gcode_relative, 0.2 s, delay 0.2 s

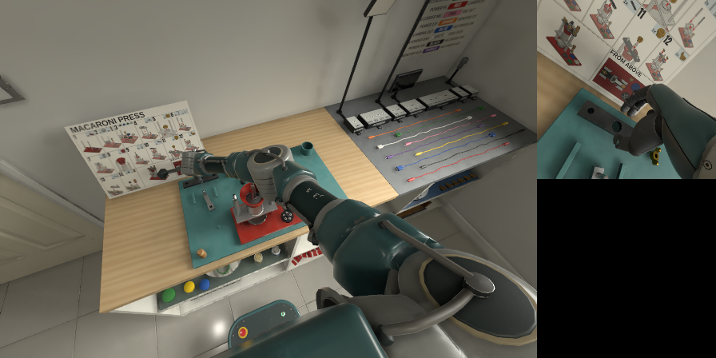R 691 63 56, 0 0 -100, 100 1 0, 39, tips 15 20 124, 24 74 125, 6 74 125, -10 40 66, -21 40 59. Base. Camera 122 -27 762, 53 -20 -83, -36 -93 0

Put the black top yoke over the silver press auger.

G91 G1 X-0.1 Y0.3 Z-10.8 A0.0 B0.0 C0.0 S33.4
M100 (thumb) 0.0 -0.5 0.0
M100 (index) 0.2 -0.6 0.0
M100 (middle) 0.0 -0.9 0.0
M100 (ring) 0.0 1.0 -0.1
M100 (little) -0.3 -1.0 0.0
